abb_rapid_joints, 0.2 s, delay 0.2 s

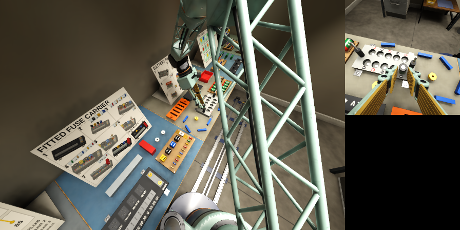R joints -46 46 97 -29 64 150, 614 402 909, 6 -57 -82, -99 -10 0, 30. Torso joints 92. Base. Camera 41 252 1513, 50 34 -80, 57 -82 0
MoveAbsJ [-46.5,46.3,97.0,-28.9,64.1,149.9], vmax, fine, tool0;
g_MoveTo 30.3;
Set_torso [92.1];
Set_base [0.0,0.0,0.0];

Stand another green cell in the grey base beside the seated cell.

MoveAbsJ [-46.3,45.4,95.7,-28.5,66.5,140.8], vmax, fine, tool0;
g_MoveTo 28.7;
Set_base [-0.2,0.0,0.0];
